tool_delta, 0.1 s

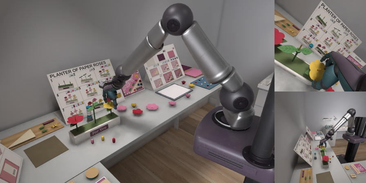R -153 517 911, 0 100 2, -66 -1 75, 49, tips 15 3 124, 15 91 125, 7 43 74, -10 40 66, -21 40 59. Base. Camera 645, -1 44 90, 100 2 0

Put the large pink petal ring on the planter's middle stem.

R500500490500500500502t500498500i500502500m500500500r500500500l500499501
